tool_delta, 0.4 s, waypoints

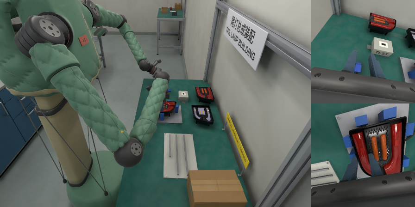R 40 726 965, 0 100 0, 4 0 100, 29. L 95 701 1303, 84 53 -4, -5 0 -100, 30. Base. Camera 1616, 0 58 81, 100 0 0

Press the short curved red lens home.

R478508498500500500471 L500500500 B500500500
